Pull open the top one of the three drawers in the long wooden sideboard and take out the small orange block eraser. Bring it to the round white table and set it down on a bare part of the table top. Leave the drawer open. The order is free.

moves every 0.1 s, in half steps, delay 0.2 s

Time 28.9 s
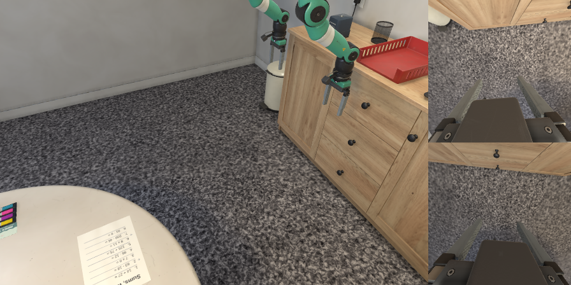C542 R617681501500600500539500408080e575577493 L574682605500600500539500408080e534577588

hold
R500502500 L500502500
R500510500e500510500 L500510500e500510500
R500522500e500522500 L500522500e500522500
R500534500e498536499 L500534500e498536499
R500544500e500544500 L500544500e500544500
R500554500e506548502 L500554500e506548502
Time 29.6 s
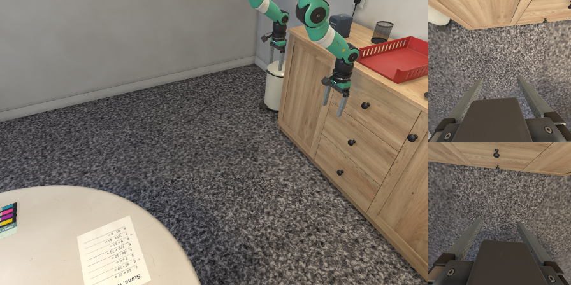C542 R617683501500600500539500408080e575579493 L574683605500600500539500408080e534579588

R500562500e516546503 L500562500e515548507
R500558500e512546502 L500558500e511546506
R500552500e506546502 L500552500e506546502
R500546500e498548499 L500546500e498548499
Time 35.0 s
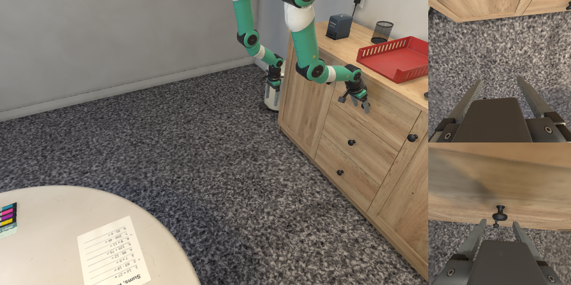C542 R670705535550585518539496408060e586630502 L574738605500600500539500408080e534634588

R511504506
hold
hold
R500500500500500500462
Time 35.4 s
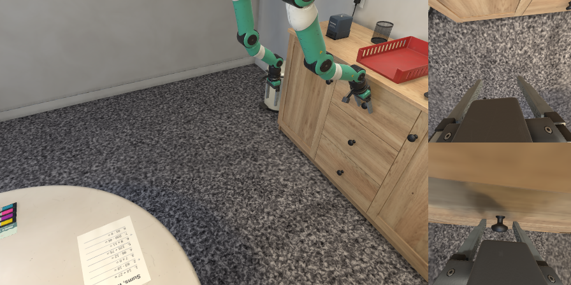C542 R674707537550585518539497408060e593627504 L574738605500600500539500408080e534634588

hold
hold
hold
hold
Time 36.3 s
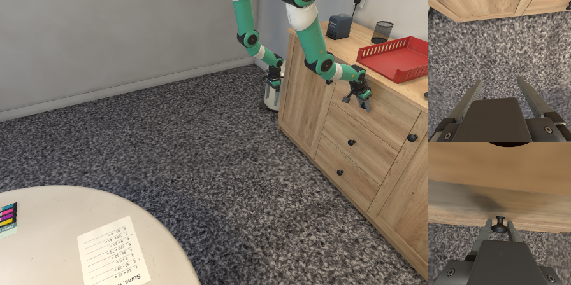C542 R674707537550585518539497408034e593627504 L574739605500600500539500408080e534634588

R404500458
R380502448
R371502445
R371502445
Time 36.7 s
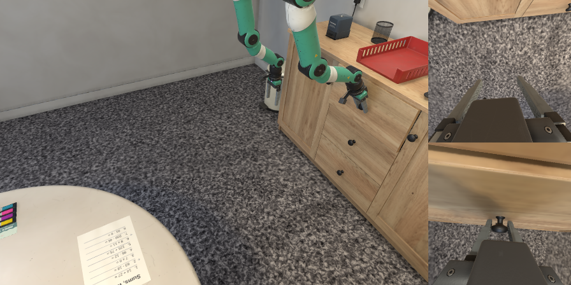C542 R668707534550584518539497408034e584631500 L575738606500600500539500408080e534634588

R369504445
R367504444
R365504443
R363504443
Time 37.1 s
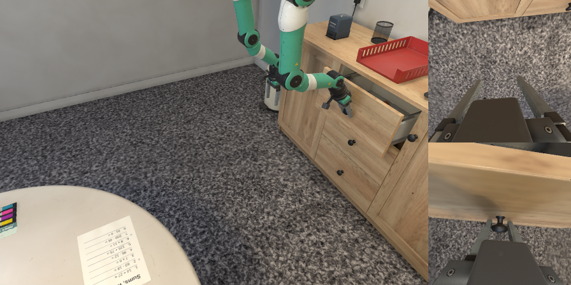C542 R646706525551584518539497408034e561636491 L575738605500600500539500408080e534634588

R363504443
R369504445
R376506447
R391506454
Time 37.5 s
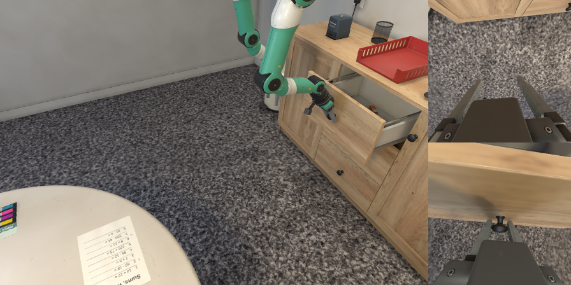C542 R625706516552584519539496408034e540632482 L575738605500600500539500408080e534634588

R404506460
R422506468 L493502496
R437506473
R456506481
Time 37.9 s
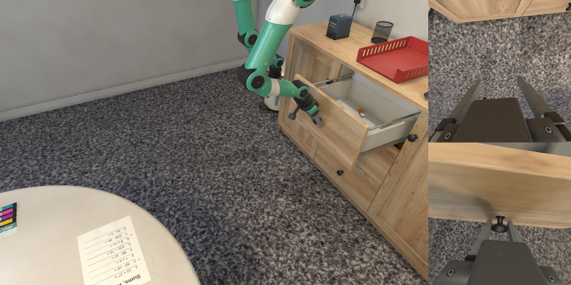C542 R608706509552583519539497408034e526626476 L575738605500600500539500408080e534634588

hold
hold
hold
R476504490
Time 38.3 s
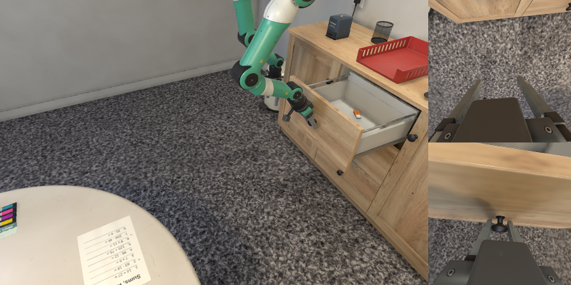C542 R603706507552583519539497408034e522623476 L575738605500600500539500408080e534634588

L493506496e498506499
Re487504496 L493514496e498514499
Re483512494 L491524495e500524500
Re481518494 L491532495e500532500
Re479524493 L491540495e500540500
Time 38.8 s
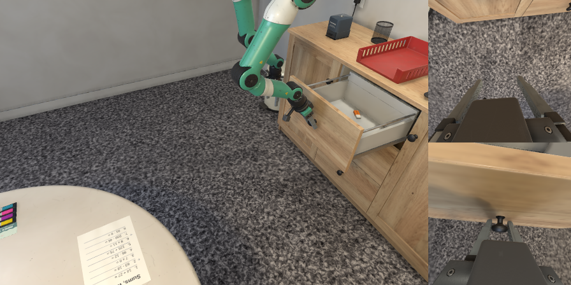C542 R603706507552584519539497408034e521625475 L575740606501600500539500408080e534636588

Re477526493 L491544495e500544500
Re477526493 L491544495e498544499
Re479524493 L491540495e498540499
Re481520494 L491536495e498536499
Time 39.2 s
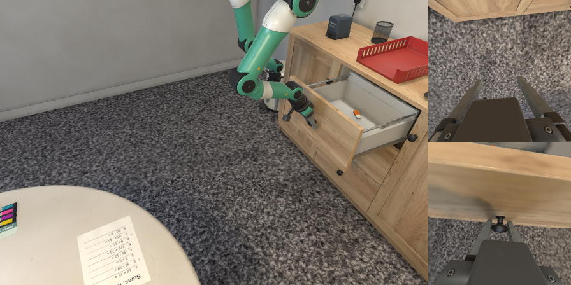C542 R603706507551584519539497408034e519629474 L575747606500600500539500408080e534642588

R476506490e485514495 L491528495e500528500
Re487506496 L491518495e500518500
hold
L489504496
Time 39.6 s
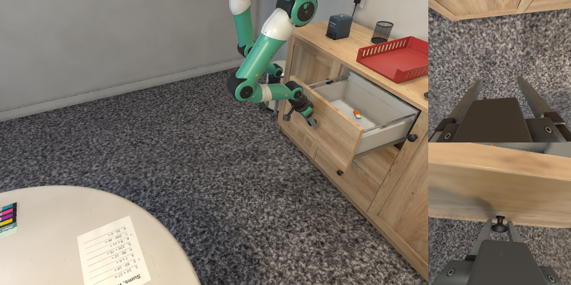C542 R603706507551584519539497408034e517634474 L575753606501600500539500408080e534648588

hold
hold
L491502495
hold
R476504490499500502516
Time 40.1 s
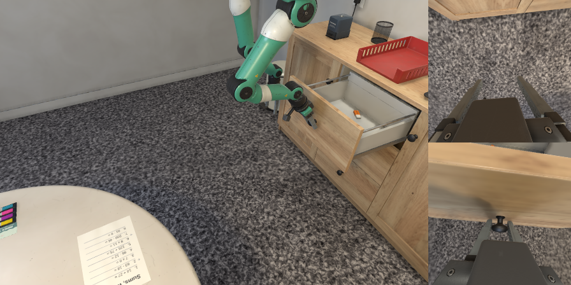C542 R603706507551584519539497408034e517635474 L575753606501600500539500408080e534649588

hold
R476502490
hold
R503482503501498496500
R495458503503496490500
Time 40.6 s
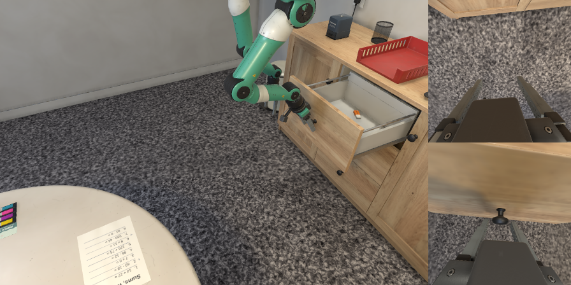C542 R599707505550585518539497408050e516634473 L573754605500600500539500408080e534649588

R489428503507494484492
R488400505510492476500
R491384508512492470500
R500378513512490464500
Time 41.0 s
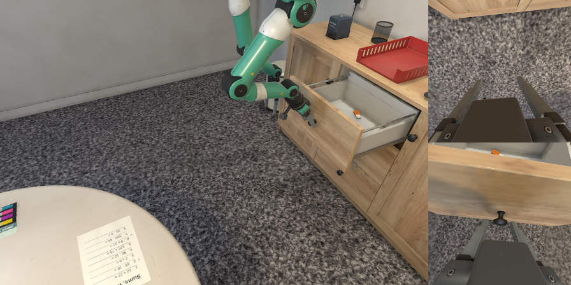C542 R599698506555580522541496409050e509628471 L574754605500600500539500408080e534649588

R512382521512488462500
R528394530513486460500
R544410540513486460500
R560424547511484459500
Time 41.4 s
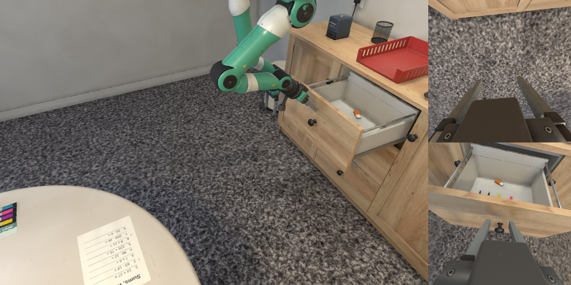C542 R599679507568568530545494411042e503619467 L574754605500600500539500408080e534649588

R576440556505484466500e547556505
R591458563500484475500e569584527
R603474565496486486500
R607484564492488493500
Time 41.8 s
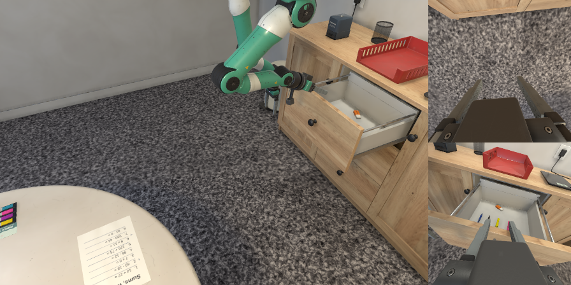C542 R608664515578548540552488415042e507622465 L574754605500600500539500408080e534649588

R608490563490488497500
R609498561490488499500
R607508558492488499500
R605522558492488499500
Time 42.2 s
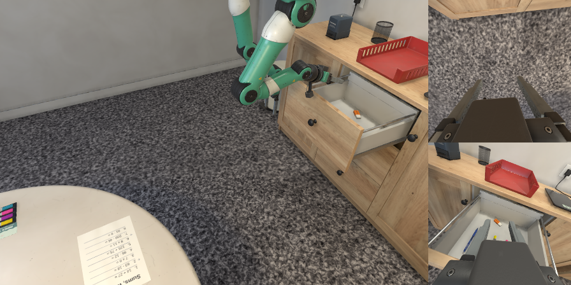C542 R628660527578544545557481420042e525640474 L574754605500600500539500408080e534649588

R599542551491486501500
R591564544489484507500
R579584536490482511500
R568598529488482517500
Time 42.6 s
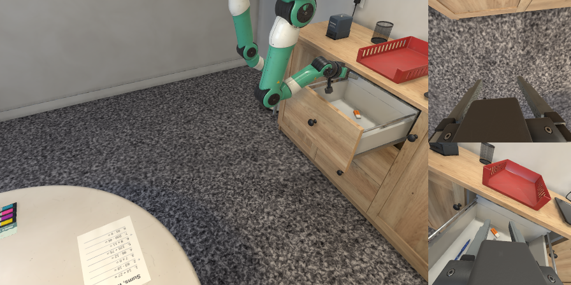C542 R647664538574547548563476426042e547649485 L574754605500600500539500408080e534649588

R558608521489482520500
R551614517488482523500
R544616512488480523500
R541614509488480525500
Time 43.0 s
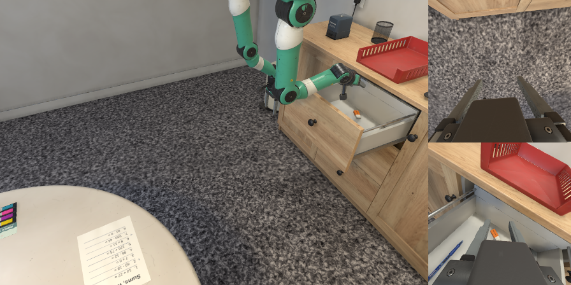C542 R661681544563556553573478436042e564651492 L574754605500600500539500408080e534649588

R536602505489482526500
R527584502489484526500
R517562499491486522500
R509540497493490516500
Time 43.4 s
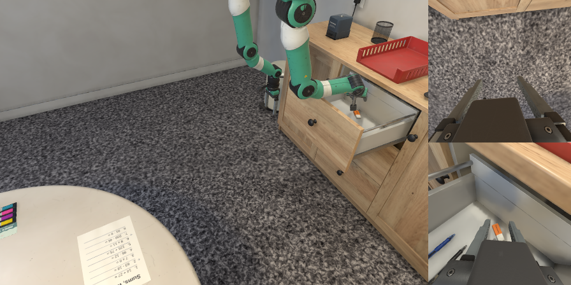C542 R669701546547568556584485447042e583647496 L574754605500600500539500408080e534649588

R504522495494494511500
hold
hold
hold
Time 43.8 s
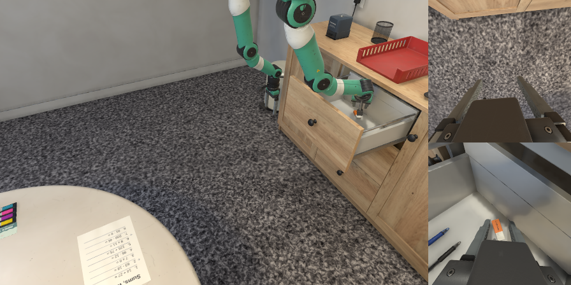C542 R672710546535576555589493454042e595642498 L574754605500600500539500408080e534649588

hold
R502518501497500501500
R502534501494498500500
R504544501494498500500
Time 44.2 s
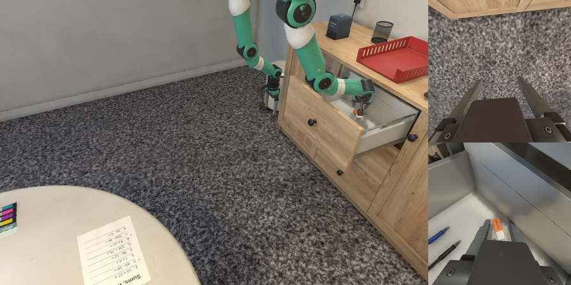C542 R672710546534576555589493454042e595642498 L574754605500600500539500408080e534649588

R504542501494500498500
R504534501494500498500
R502526501
R502518501
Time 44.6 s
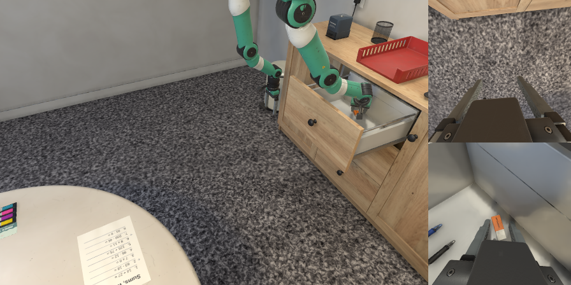C542 R672718546534578553589492455042e600639500 L574754605500600500539500408080e534649588

R501512498497500501500
hold
R500502500
hold
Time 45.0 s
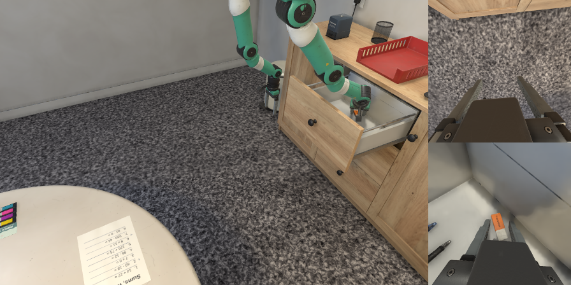C542 R672721546534579551589491455042e604636501 L574754605500600500539500408080e534649588

R500502500500500500473
hold
L500500500
R503500499
hold
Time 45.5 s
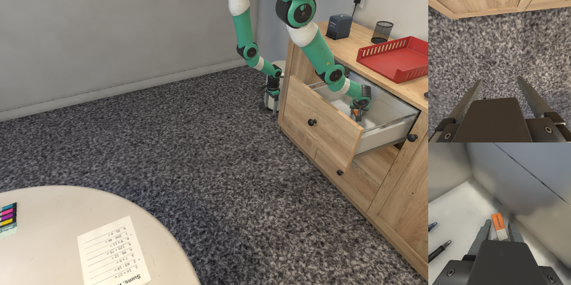C542 R672721546533579551589491456031e605635502 L574754605500600500539500408080e534649588

hold
R500500500499500497493
R498496499501500498504
R494492498501500498500
R489482496501500496500
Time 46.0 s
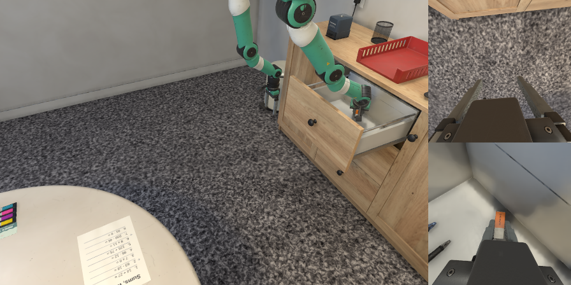C542 R673721546534579551589490455021e604636501 L574754605500600500539500408080e534649588

R482476492502500492500
R476466490505500491500
R470460488506500489500
R466454487506500487500
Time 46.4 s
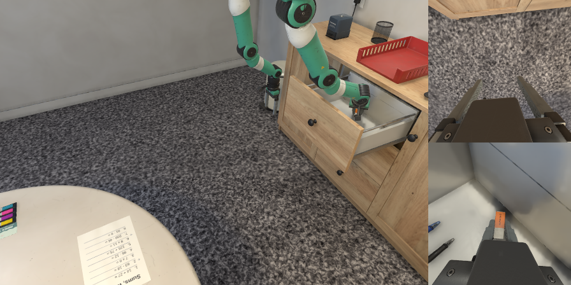C542 R671718545536578551589488455021e597640500 L574754605500600500539500408080e534649588

R464450486506500487500
R466452487506500487500
R472458489506500489500
R484474493
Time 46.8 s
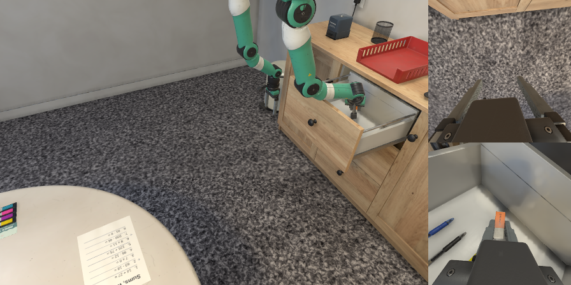C542 R665710543542573554588484455021e583647496 L574754605500600500539500408080e534649588

hold
hold
hold
hold
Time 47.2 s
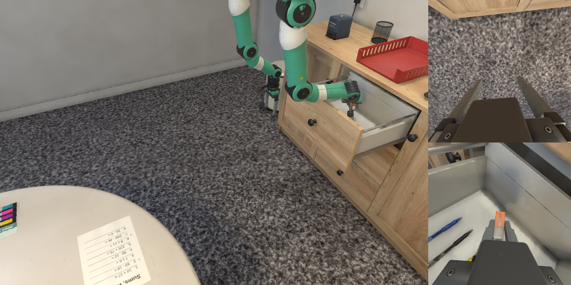C542 R661705541545570555587480454021e576649494 L574754605500600500539500408080e534649588

R500498500
R500492500e498494499 L500494500e500492500
R500482500e498482499 L500482500e500482500
R500470500e500468500 L500468500e502466501
R500456500e500456500 L500456500e498456499
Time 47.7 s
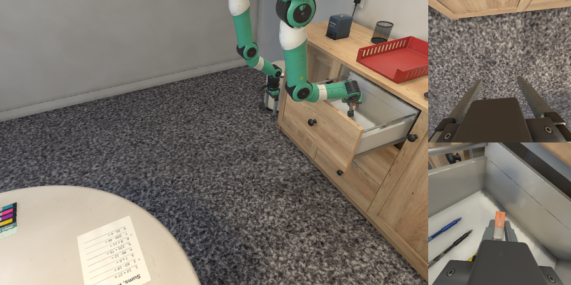C542 R661704541545570555587481454021e576649494 L574753605500600500539500408080e534649588

R500444500e498452499 L500444500e492452498
R500436500e496448499 L500436500e485450493
R500442500e498448499 L500440500e492448498
R500444500e498448499 L500442500e496448499
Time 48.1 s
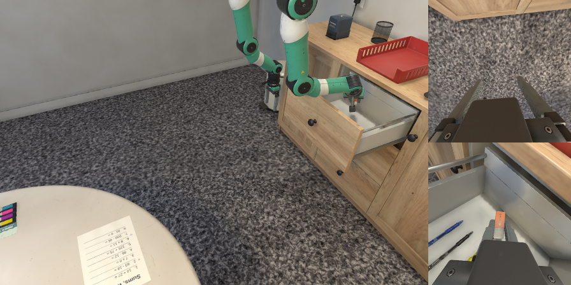C542 R661697541545570555587480454021e575642494 L574746605500600500539500408080e533642587

R500448500e500448500 L500444500e502448501
R500444500e498448499 L500442500e498448499
R500448500e500448500 L500444500e500448500
R500446500e500448500 L500442500e500448500
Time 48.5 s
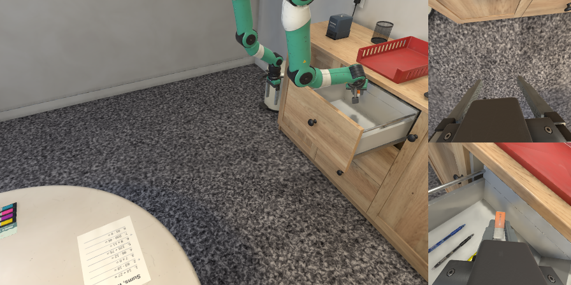C542 R661686541545570555587480454021e575632494 L574735605501600500539500408080e532632587

R500446500e500448500 L500442500e500448500
R500446500e498448499 L500444500e500448500
R500446500e498448499 L500442500e498448499
R499446502e500448500 L500444500e500448500
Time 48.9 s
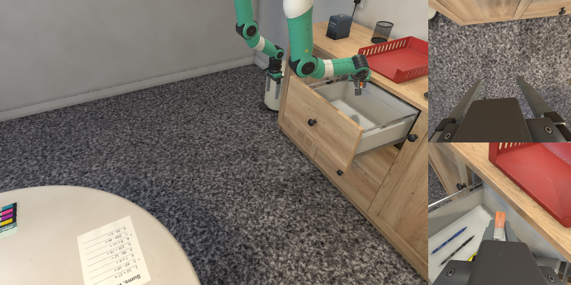C542 R661676541545570555587480454021e575622494 L574725605501600501539500408080e532622587

R500450500e500448500 L500446500e504446501
R500458500e502448501 L500456500e513446506
R500472500e502460501 L500470500e511460506
R500486500 L500484500e508478502
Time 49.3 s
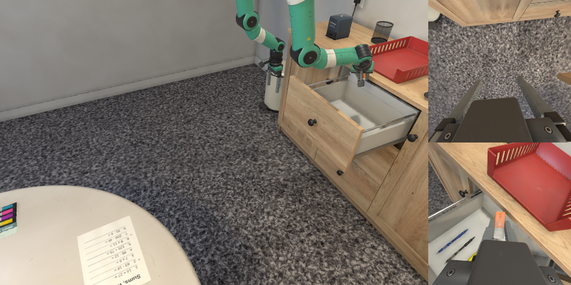C542 R661666541545570555587480454021e575612494 L574715605501600500539500408080e532612587

hold
L500498500
hold
hold
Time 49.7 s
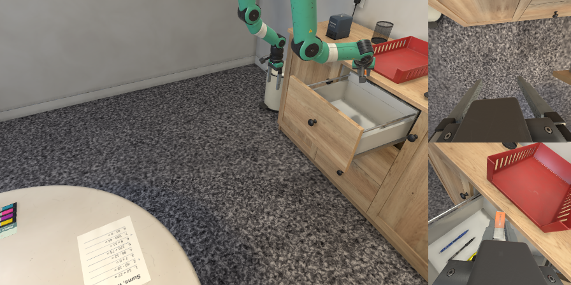C542 R661663541545570555587481454021e576607494 L574711605500600500539500408080e534607588

hold
B498499499
B494499498
B489498497
B485497496
B481495494
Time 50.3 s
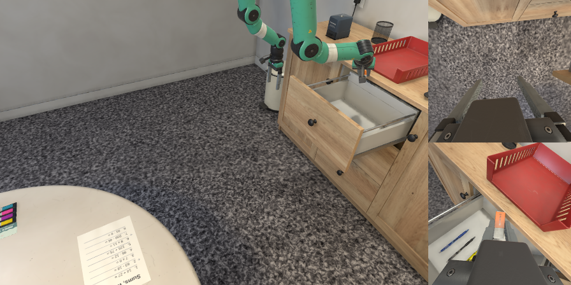C542 R660663540545570555587480454021e575607493 L573711604500600500539500408080e533607587

B477494493
B473493492
B469493491
B464492489
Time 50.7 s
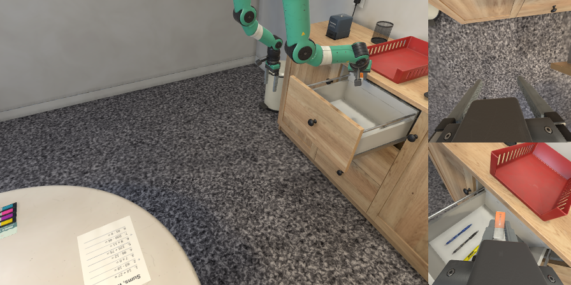C542 R654663534546570555586481453021e567607488 L568711599500600500537500407080e528607583

B461491488
B457490487
B454490487
B450489486
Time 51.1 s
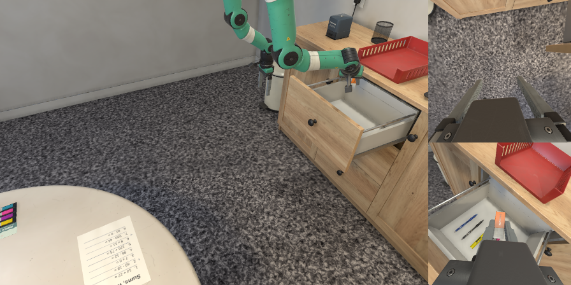C542 R639663519548570553584481450021e549607475 L556711588500600500534500406080e513607571

B447488484
B444487483
B442487482
B439487482
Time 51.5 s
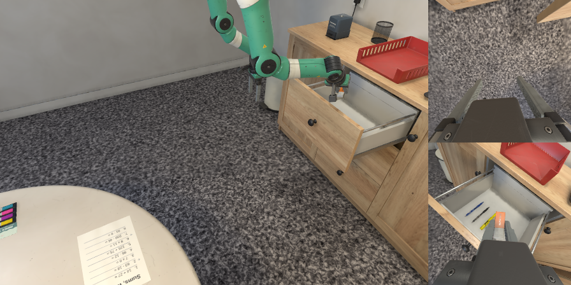C542 R623663504550570551582481446021e533607465 L542711576500600500530500405080e501607563

B437486481
B434485480
B432485480
B430485480
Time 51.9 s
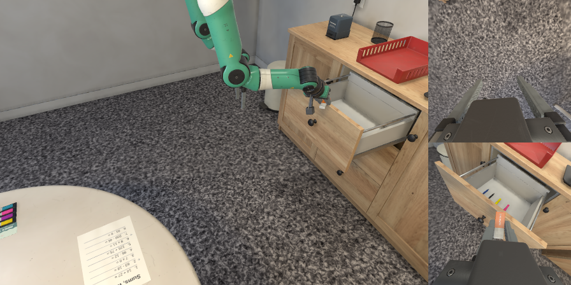C542 R596663482553570548579481441021e500607446 L519711558500600500524500403080e474607546

B429484479
B428484478
B427484478
B426484478
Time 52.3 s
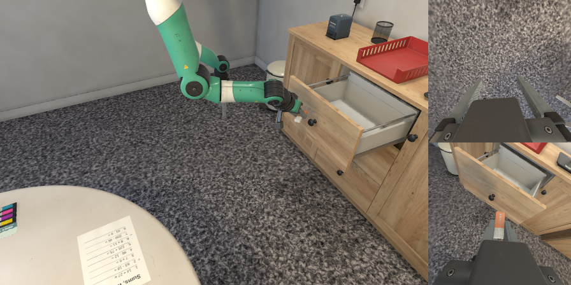C542 R571663464555570545575481437021e477607435 L498711544500600500519500402080e456607536

B426484478
B426484478
B426484478
B426483478
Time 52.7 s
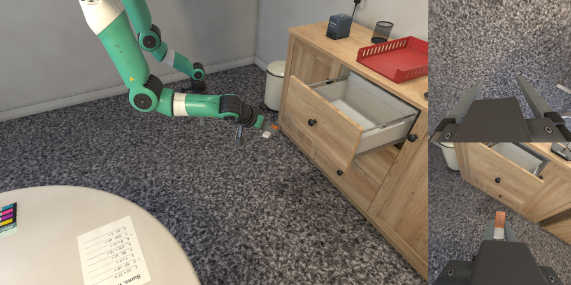C542 R535663441559570541571481432021e435607418 L469711526500600500512500401080e422607520

B426483478
B427484478
B428485478
B429485479
